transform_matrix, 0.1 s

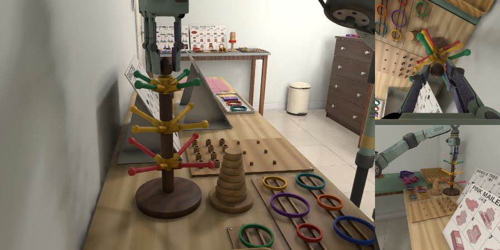R 769 -296 310, 1 0 -100, 99 -16 1, 36. Base. Camera 1105 224 399, -57 -75 -34, -80 60 0
matrix: 0.159 0.987 0.008 0.769 0.987 -0.159 -0.001 -0.296 0.000 0.008 -1.000 0.310; gripper: 0.036
base: 0.000 0.000 0.000

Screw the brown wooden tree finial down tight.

matrix: 0.157 0.988 0.007 0.769 0.988 -0.157 -0.002 -0.296 0.000 0.007 -1.000 0.310
